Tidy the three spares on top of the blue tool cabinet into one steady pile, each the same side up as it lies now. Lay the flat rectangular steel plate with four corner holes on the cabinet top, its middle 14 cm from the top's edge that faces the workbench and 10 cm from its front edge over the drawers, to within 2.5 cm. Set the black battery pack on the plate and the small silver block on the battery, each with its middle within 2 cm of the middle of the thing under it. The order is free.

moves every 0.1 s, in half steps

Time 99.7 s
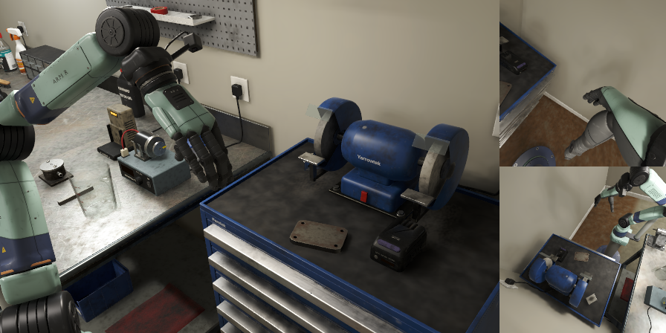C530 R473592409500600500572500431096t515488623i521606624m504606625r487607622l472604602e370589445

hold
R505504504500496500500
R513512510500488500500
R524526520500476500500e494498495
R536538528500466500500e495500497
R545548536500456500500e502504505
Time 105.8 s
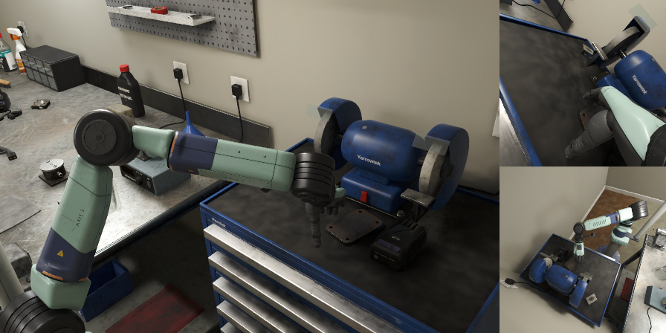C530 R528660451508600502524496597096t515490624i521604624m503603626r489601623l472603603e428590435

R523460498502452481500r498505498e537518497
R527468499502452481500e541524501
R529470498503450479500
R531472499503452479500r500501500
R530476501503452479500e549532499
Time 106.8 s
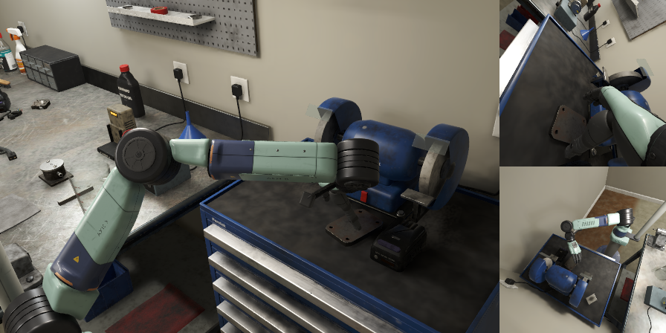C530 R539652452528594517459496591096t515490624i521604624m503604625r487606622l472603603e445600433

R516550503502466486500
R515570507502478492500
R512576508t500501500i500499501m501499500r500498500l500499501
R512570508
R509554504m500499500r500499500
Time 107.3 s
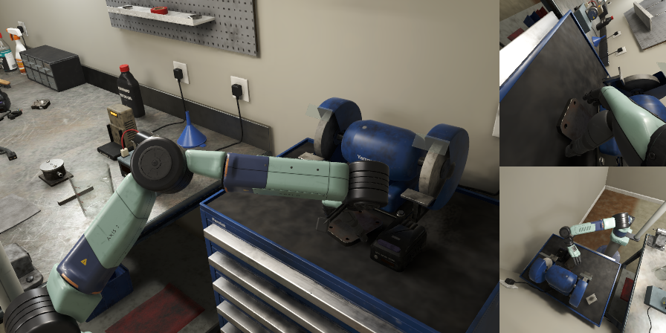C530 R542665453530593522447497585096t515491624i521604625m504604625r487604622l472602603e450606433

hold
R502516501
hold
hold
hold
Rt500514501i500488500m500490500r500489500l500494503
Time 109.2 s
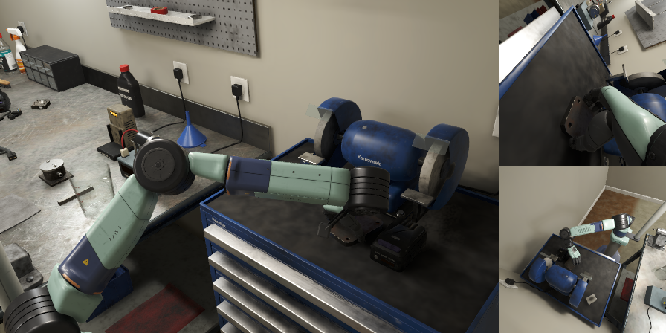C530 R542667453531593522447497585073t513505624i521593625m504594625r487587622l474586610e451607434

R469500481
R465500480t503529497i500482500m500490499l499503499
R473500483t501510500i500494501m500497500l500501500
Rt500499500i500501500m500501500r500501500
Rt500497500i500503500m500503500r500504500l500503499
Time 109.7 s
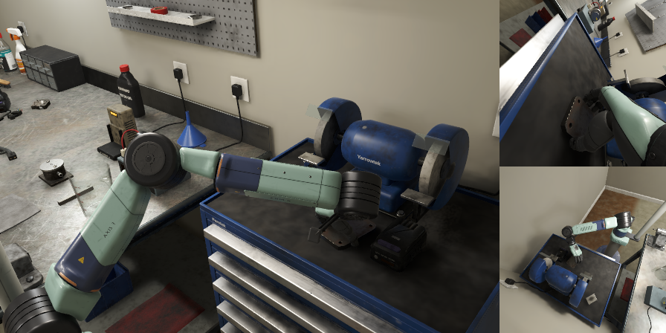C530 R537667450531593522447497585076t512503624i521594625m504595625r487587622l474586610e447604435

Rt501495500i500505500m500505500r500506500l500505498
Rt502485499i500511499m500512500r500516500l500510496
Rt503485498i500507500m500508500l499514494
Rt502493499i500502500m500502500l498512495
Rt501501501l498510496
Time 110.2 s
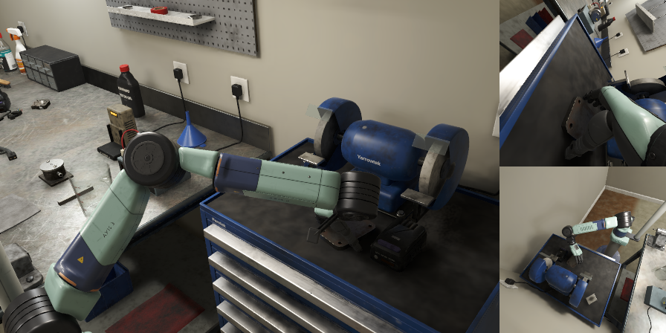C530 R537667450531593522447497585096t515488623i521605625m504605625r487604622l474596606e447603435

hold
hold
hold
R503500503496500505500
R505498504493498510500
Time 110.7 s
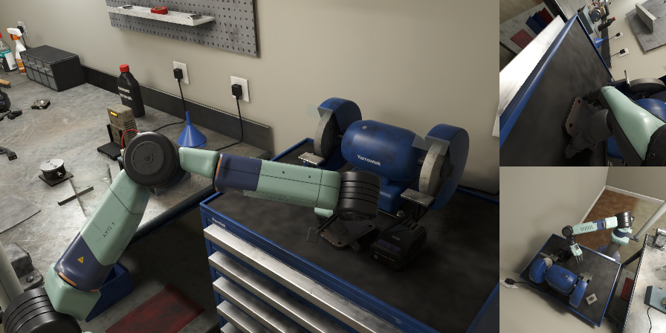C530 R537667450530593522447497585096t515491624i521604625m504604626r487604622l472602603e447603435

R508498506489498515500
R510498507488498516500
R511498510487498518500
R511498510487498518500
R509498509486498520500
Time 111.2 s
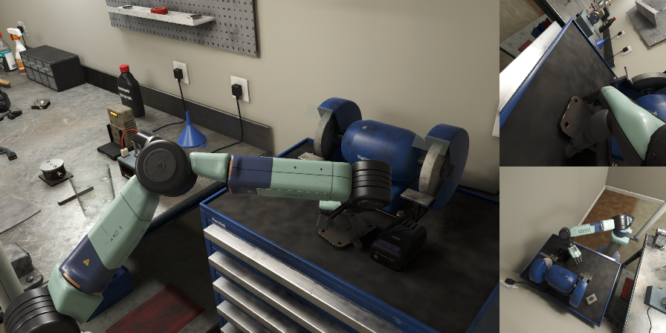C530 R538666451520597514446498584096t515491624i521604625m504604626r487604622l472602603e453609434

R510500507486498520500
R507500508487498518500
R508500506485498517500
R507500508487498518500
R508502506487498518500
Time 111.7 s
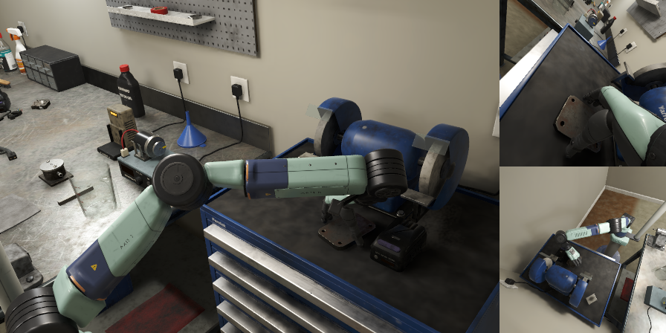C530 R540666452507600505445500584096t515491624i521604625m504604626r487604622l472602603e459616432

R512506508489498515500
R513510510493500510500
R511508510495500506500
hold
hold
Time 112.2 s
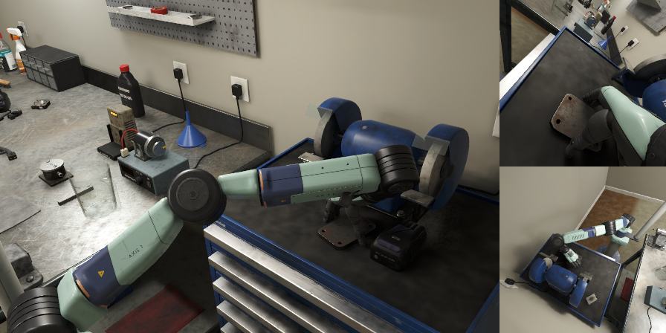C530 R541667454500600500445500583096t515491624i521604625m504604625r487604622l472602603e465622429

hold
hold
hold
R502504501t500513501i500489501m500488500r500489500l500494503
R502502501
Ri500489499m500488500r500489500l500493503
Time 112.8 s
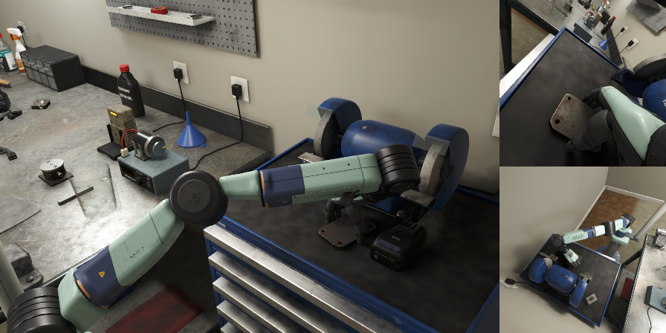C530 R541667454500600500445499583081t515499625i521594626m504597625r487595622l472598606e466623429

Rt500495499i500492499m500488500r500489500l500493503
Ri500503500m500487501r500489500l500490503
Rm500488500r500502500l501490502
Rt500518501i500492500m500499500r500499500l501497501
Rt501534500i500481500m500497500r500497499
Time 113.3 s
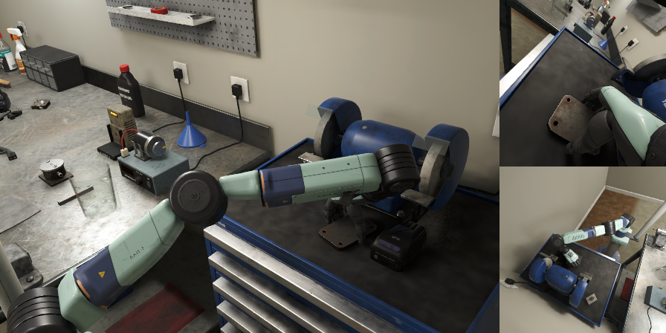C530 R541667454500600500445500583078t515496624i521592626m504588625r487589622l473586610e466623429

Rt502543496i500477498m500493499r500496500
Rt502540496m500489499r500495500
R499500502i500479498m500488499r501494500
R490484507500502500500
R477468516500504500500
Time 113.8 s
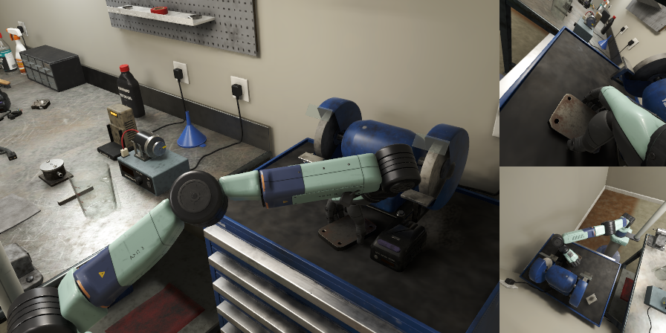C530 R541667454500600500445500584073t516500625i521589625m504589625r488589622l473587610e466623429

R455460530501508498500
R435458545501512498500
R415464555501518498500
R399476566500522500500
R390486570500524500500e373416560
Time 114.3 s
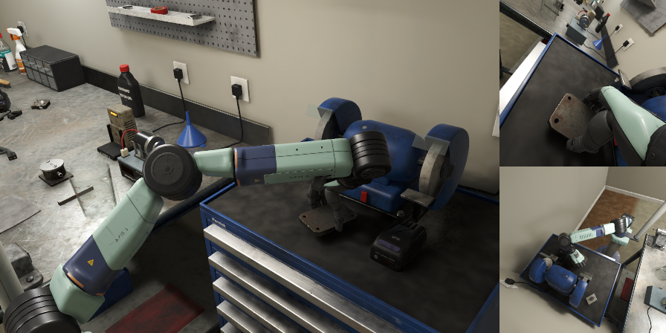C530 R529661462500600501453500588073t516500625i521589625m504589625r488589622l473587610e451610439

R387494573498522499500t499539496e371424550
R386498575498522499500e373432540
R386500575500520500500e376440531
R390500570500518500500e384448521
R400500564500516500500e397456514
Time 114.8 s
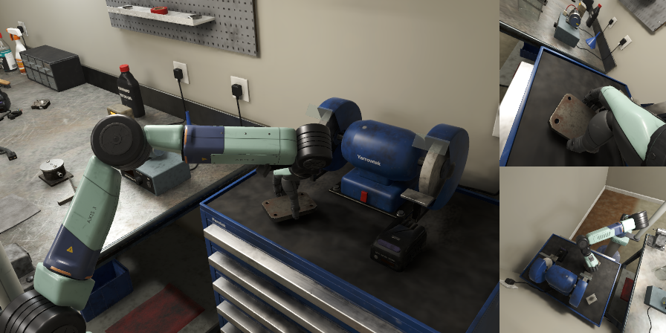C530 R508662476500600500466500594073t516500625i521589625m504589625r488589622l473587610e427597447

R419498551500514500500e418466506
R440498538500510500500e439476503
R466496522e465486499
R482496511e483492499
hold
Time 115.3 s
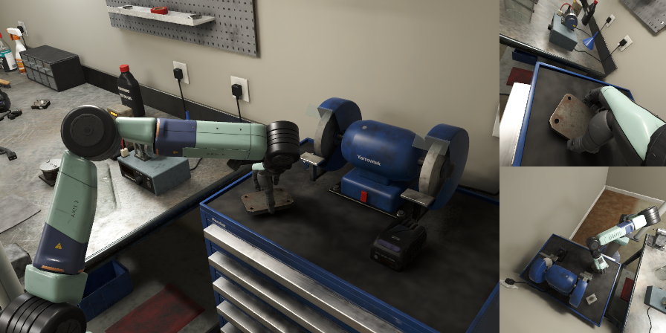C530 R496662484500600500472500596073t516500625i521589625m504589625r488589622l473587610e415593448

hold
hold
hold
R500504500
R499514502
R499522502
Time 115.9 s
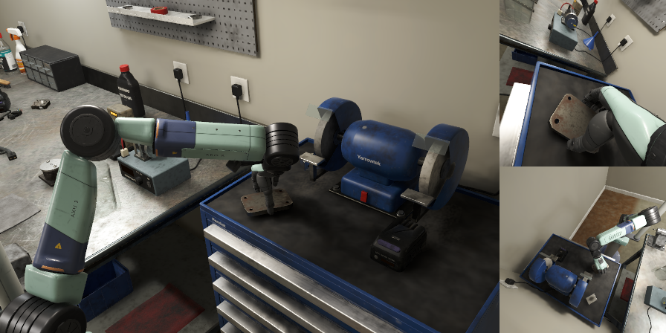C530 R496664484500600500472500596073t516500625i521589625m504589625r488589622l473587610e415593448

R499526502t499529499i500484500m501491499r500496500
R500518500t499510501i500495500m500497500r500499500
R500510500t500499500i500501500m500501500r500501500l500501500
Rt500497500i500503500m500503500r500503500l500503499
Rt500496500i500505500m500505500r500505500l500505498
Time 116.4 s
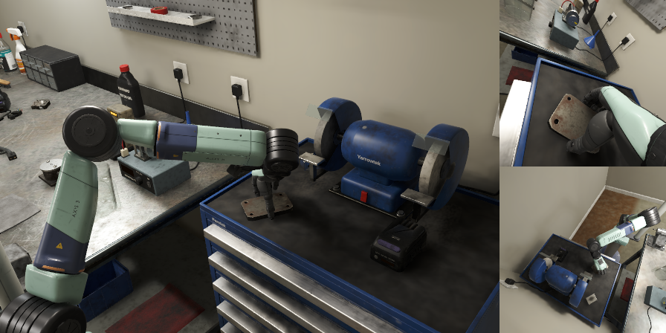C530 R496667484501600500472500596080t516497625i521592626m504592625r488591622l473589609e415594449

Rt500491499i500509501m500512500r500512500l499511495
Rt500494499i500510500m500510500l499511495
Rt500499500l499510496
Ri500501500m500501500
hold
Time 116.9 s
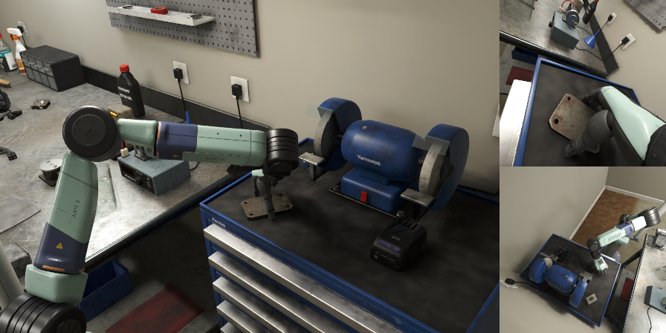C530 R496667484500600500472500596095t515492624i521602626m504602626r488602622l472600605e415594449

Rl500502499
hold
Rl500501499
Rm499500500
hold
R503496499t500498499i500502499m499502499r500502500l499504498
R510478492501498498500
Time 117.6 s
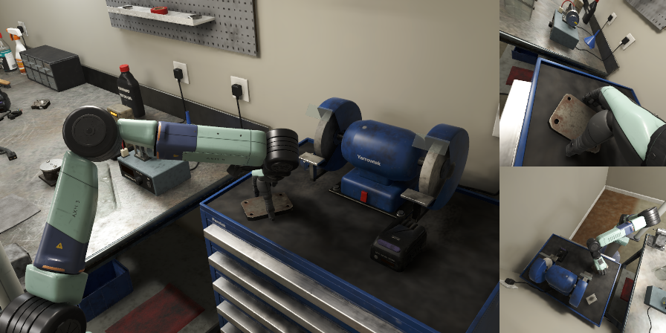C530 R496667484500600500472500596096t515491624i521602625m503603625r488604622l472600605e415594449

R522456481503496495500t500497499i500503499m500503500r500502500l499505498
R542442462509490486500
R560440446512484479500m501501500
R579448429516478474500
R592454419518476471500
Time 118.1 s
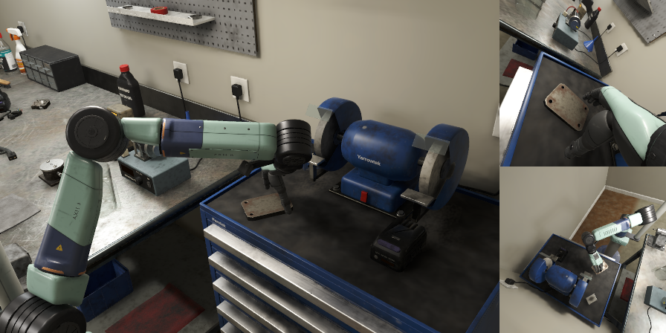C530 R506657476511599507463497593096t515489623i521605624m504605625r488605622l472603603e419592445

R604462409519476469500
R608466405517476468500
R612472402517476468500
R612478400517476468500
R614486401518476471500
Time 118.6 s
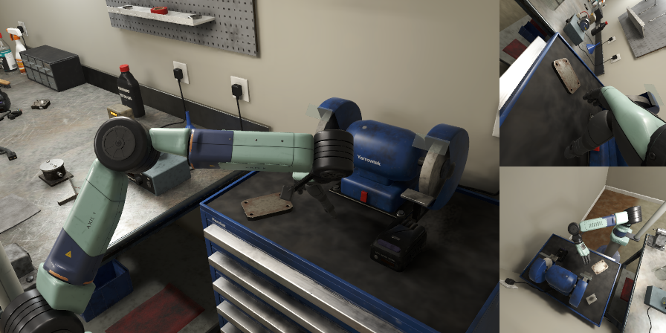C530 R528650458528593522448496585096t515489623i521605624m504605625r488605622l472603603e435595437

R615492399518476471500
R615498399518476471500
R615502399516476470500
R612506402516476470500
R606508408515478472500
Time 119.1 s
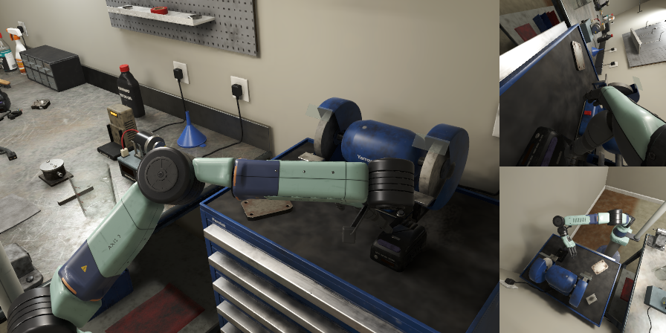C530 R551650440540583538434498575096t515489623i521605624m504605625r488605622l472603603e456606423

R589508422515482476500
R567506441511488481500
R539504463508492488500e539542459
R520502481
hold
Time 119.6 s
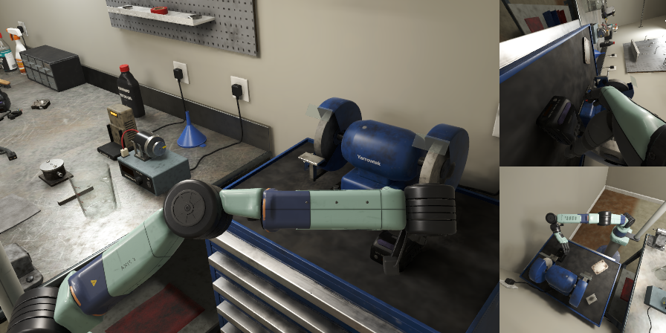C530 R562650431545577546429500570096t515489623i521605624m504605625r488605622l472603603e468616411

hold
hold
hold
R507522510500498500500
R513542515500496500500t500505501i500497501m500499500r500497500l500497502
R516554518t500509503i500495502m500498501
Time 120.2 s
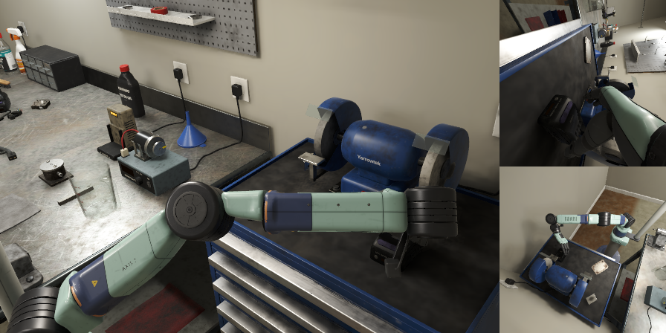C530 R562653432545576546428500569096t515490623i521604625m504605625r488604622l472603603e469618411

R515550516t500503501i500497501m500496501r500497500
R508534510
Rm500498500
hold
hold
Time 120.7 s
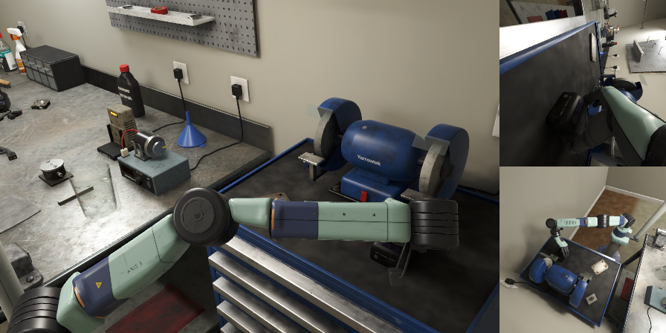C530 R564659434544576547427500569092t515493625i521599626m504601626r488601622l472600605e471622412

hold
R503514503t500505500i500500499m500495500r500495500l501495502
R506524505t500511500i500493499m500489500r500489500l501490504
R507526508t500511500m500489500r500489500
R505516504t500510499i500494498m500489499r500489500l500490502
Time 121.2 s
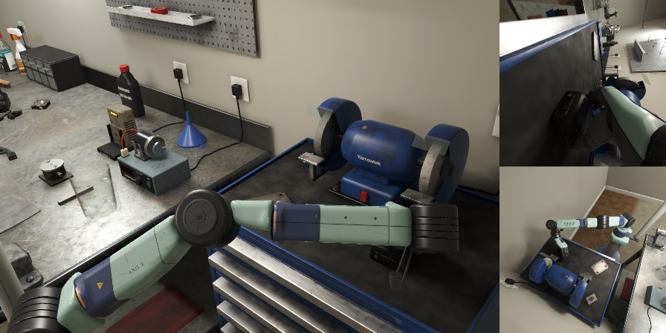C530 R565662435544576547427500569073t515503625i521592626m504590626r488590622l473591608e471623412

Rt500497500i500492499m500488500r500489500l500491501
Ri500488500m499500500r500490500
Rt500508500i500498500m499500500r500499500l500501500
Rt501525499i500497500m500499499r500503500
Rt502537496i500492500m501493499r500504500
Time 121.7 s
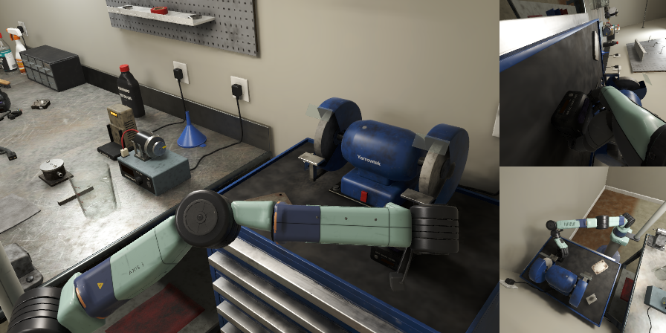C530 R565663435544576547427500569069t515504624i521589625m504589625r487585622l472586609e472623412

Rt502536496i500485500m501491499r500496499
R497498501t502534495i500481499m500488498l500499500
R482482505500502500500
R466466511500506500500m500487499r500494500l500499500
R442456526500510500500m500488499
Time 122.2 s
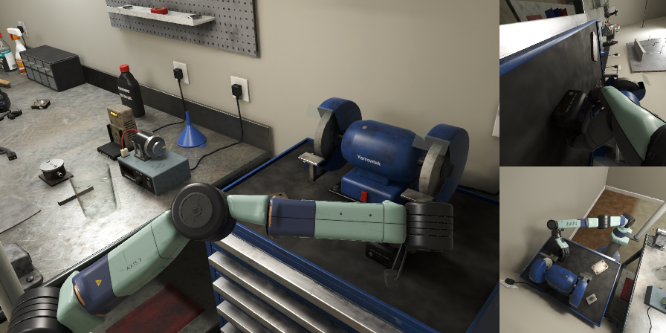C530 R562660436545576546428500570068t518505625i521589625m504588625r487584622l472585609e470621414

R423458542500514500500
R403468561500522500500t498534495
R388478576500530500500
R376486586500532500500
R370492590499532502500t496534494r501495500e337404572
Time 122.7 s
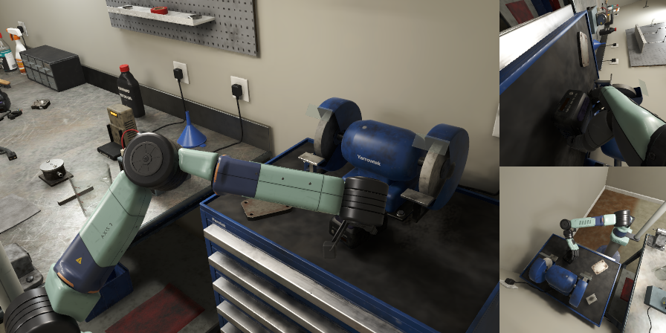C530 R544655448553576538441500581068t518505625i521589625m504588625r487584622l472585609e448602432

R370496590499530502500e335412551
R369498592499528502500
R371498592499528502500
R371498592500528500500
R371498592502528501500
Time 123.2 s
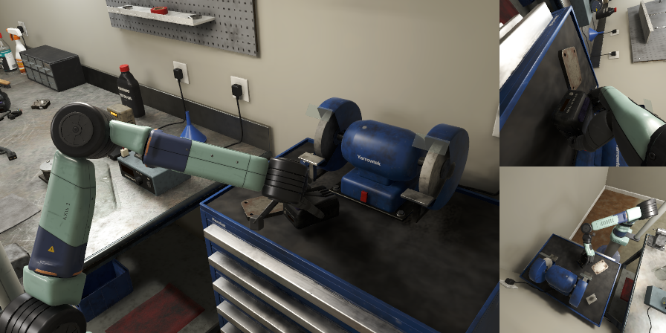C530 R519655466559576527458501591068t516505624i521589625m504589625r488584622l472585609e416587439

R374496591502526501500
R380496588500524500500
R390496581499522502500
R411498564500518500500
R436498548500514500500e439482465
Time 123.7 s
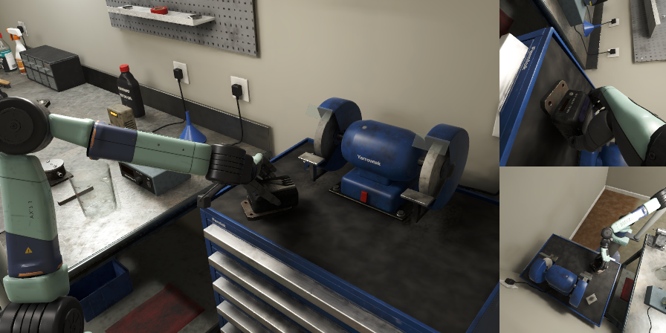C530 R498655481562576518472500596068t516505624i521589625m504589625r488584622l472585609e391579433

R461498526500508500500
Rt497534495m501488498
hold
hold
R500496500
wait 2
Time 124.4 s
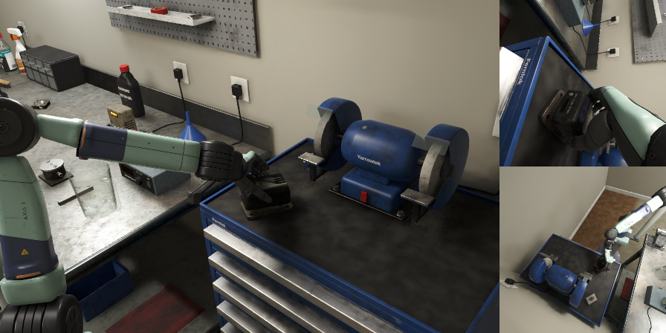C530 R495655483562577516475500597068t515505624i522589625m504589625r488584622l472585609e386578430

hold
R500508500
R502518501
R502526501
R504528502t498526497i499486500m500491499r501496499
Rt499509500i500495500m500497500r500499500
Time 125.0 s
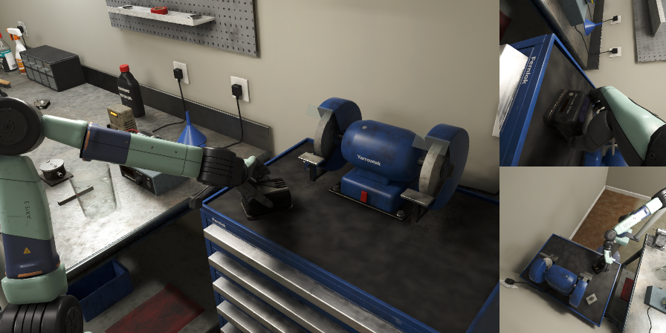C530 R495659483562577516475500597069t515505624i522589625m504589625r488585622l472585609e387579432

R502510501t500499500i500501500m500501500r500501500l500501500
Rt500497500i500503500m500503500r500503500l500504500
Rt500496500i500505500m500505500r500505500l500505500
Rt500489500i500512500m500512500r500514500l500511497
Rt500491500i500508500m500508500l500510496
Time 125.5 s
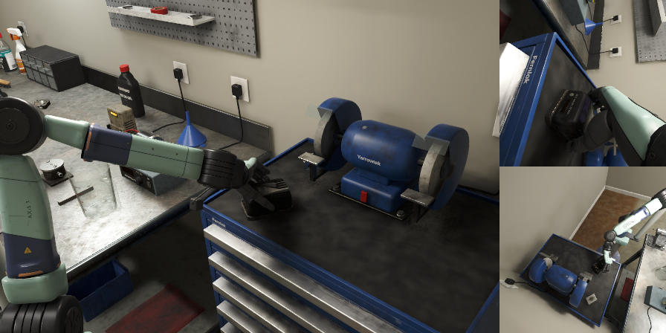C530 R496660483562576516475500597089t515494625i522600625m504598626r488595622l472594607e388579433

Rt500496500i499503500l500508497
Rt500501500
hold
Rt500501500
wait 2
R500474504
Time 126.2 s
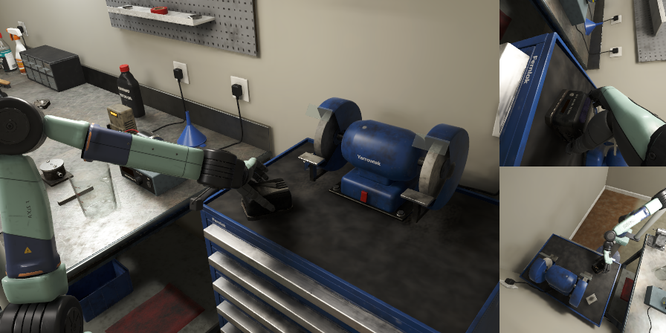C530 R496660483562577516475500597090t515494624i521600625m504600625r488600622l472600605e388579433

R499448513500502500500t500505500i500495500m500494500r500496500l500499501
R504426539m500490500l500494503
R515424568500504500500t500504500i500496500m500495500r499496500l500492503
R536444598500506500500t500504500i500496500m500495500r499496500l500496502
R555468614500506500500t500499500i500496500r500496500l500498501
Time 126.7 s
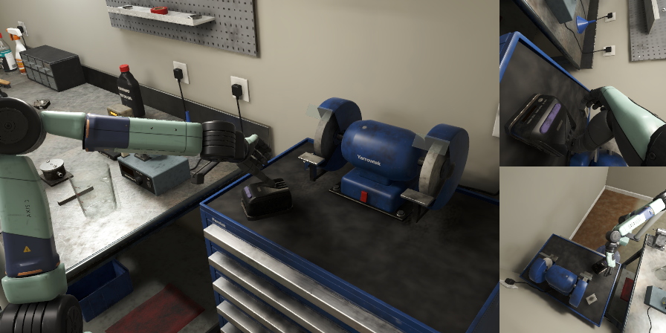C530 R498648494563577515477500597076t515500625i521592626m504591625r487594622l472593608e386580435

R572490620500506500500t500498500i500496500r500496500
R582502622500506500500t500505500i500499500r500497500
R588510620503506499500t500517501i500495501m500497500
R589516618503506499500t500504500i500499500m499500500
R588522614503506499500t500504500i500496500m500498500
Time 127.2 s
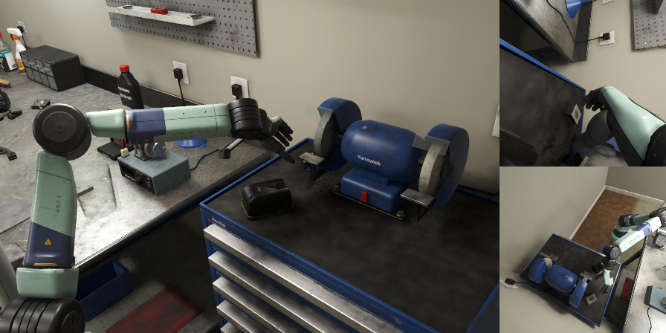C530 R514648517563577512481500598065t515508625i521588626m504588626r487590622l472592608e398594455

R585530606t500495499i500502499m500501500
R571538584500504500500m500501500
R555540558
R534532531
R517518515
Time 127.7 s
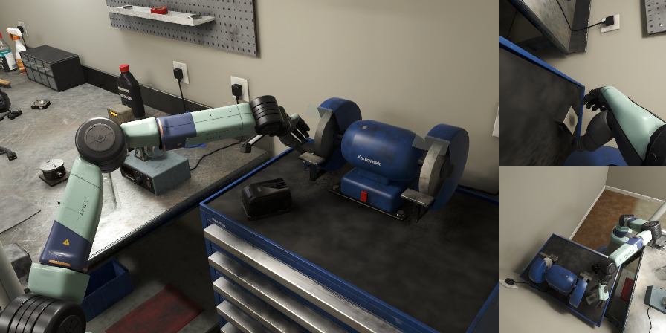C530 R526655530563577510483501599070t515504624i521590625m504589625r487590622l472592608e411608464

hold
hold
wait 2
R509522504
R518542508501502498500t500501500i500499500r500496500l500496501
R524554511t500509500i500495500m500498499
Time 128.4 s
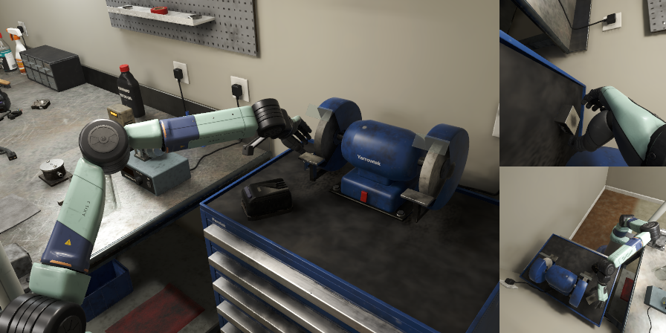C530 R527657531563577510483500599070t515504624i521589625m504589625r487589622l472591609e413610465

R523552508t500504500i500496500m500496500
R515534505t500512500i500493500m500496500
R508520502t500499500i500499500m500498500r500499500
Rt500497500
hold
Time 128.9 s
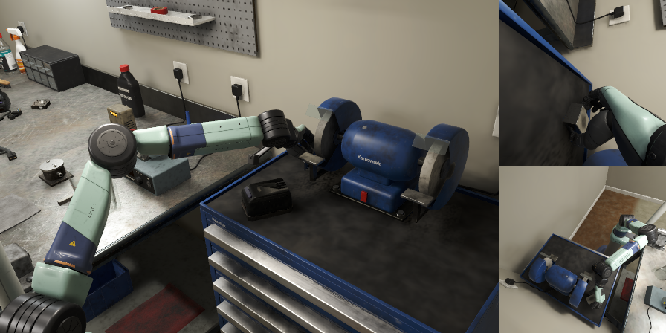C530 R530664532564576510484500599058t515511624i521584625m504585625r487586622l472588609e416613467

hold
hold
R502504501t500506500i500494500m500494500r500494500l500494500
R502508501t500512500i500488500m500488500r500488500l500488500
Rt500512500i500488500m500488500r500488500l500489500
Rt500511500i500488500m500488500r500488500l500489500
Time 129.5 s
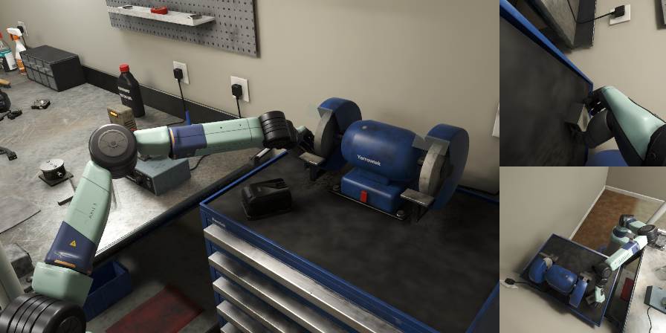C530 R530665532564576510484500599042t515518624i521574625m504575625r487575622l472577609e416613467

Rt500498500i500494500m500495500r500491500l500492500
Rt501506499i500498499m500500499r500497500l500497500
Rt502515497i500496499m500500499
Rt502521496i500494499m500499499
Rt502518496i500492498m500496499
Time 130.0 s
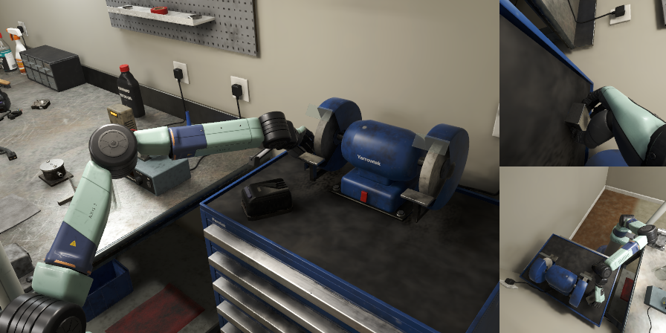C530 R530665532564576510484500599039t515519624i521574626m504574625r487569622l472571610e416613467

Rt501518497i500488498m500492499r500497499l501498500
R498498499
R487484485499498502500r500496499
R472468470t501519496m501494498
R456450453500496500500
